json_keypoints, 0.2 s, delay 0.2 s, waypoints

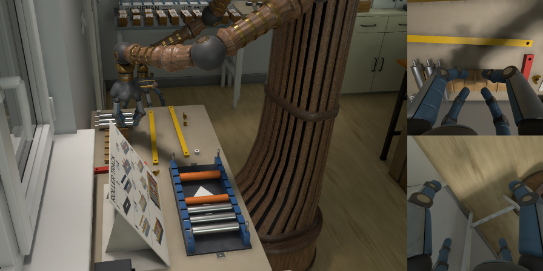R 418 -621 656, 0 0 -100, 0 100 0, 195, tips 0 -110 179, 109 0 179, 0 109 179, -109 0 179. L 654 -107 889, -1 1 -100, -49 87 1, 48, tips 0 34 179, 34 0 179, 0 -33 178, -34 0 179. Base. Camera 1090 1406 1753, -39 -76 -51, -90 44 3
{"right": {"points": [418.0, -621.4, 775.7, 417.7, -729.0, 655.6, 417.7, -513.6, 655.9], "thumb": [0.0, -109.6, 178.9], "index": [109.4, 0.0, 179.0], "middle": [0.0, 109.4, 179.0], "ring": [-109.4, 0.0, 179.0]}, "left": {"points": [654.8, -108.0, 1008.7, 636.8, -77.7, 889.0, 670.3, -137.0, 888.3], "thumb": [0.0, 34.3, 179.0], "index": [34.0, -0.4, 178.9], "middle": [0.1, -33.4, 178.3], "ring": [-34.0, 0.0, 178.6]}, "base": [0.0, 0.0, 0.000]}

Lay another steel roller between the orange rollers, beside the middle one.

{"right": {"points": [417.8, -620.9, 775.7, 417.6, -728.5, 655.6, 417.7, -513.1, 655.8]}, "left": {"points": [669.0, -198.8, 998.7, 652.4, -169.6, 878.5, 685.9, -228.9, 878.8], "thumb": [0.0, 33.6, 178.4], "index": [34.3, -0.3, 179.0], "middle": [0.0, -33.6, 178.4], "ring": [-34.2, -0.1, 178.6]}, "base": [0.3, 0.2, 0.000]}
